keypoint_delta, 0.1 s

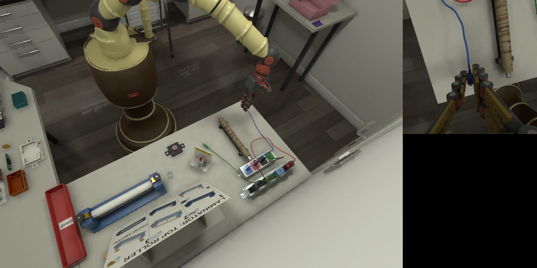R 265 829 617, -11 98 -17, -91 -17 -37, 12. Base. Camera 1757, 4 88 48, 100 -4 0

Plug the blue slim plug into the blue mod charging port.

R499481501498489456507488461 B500500500
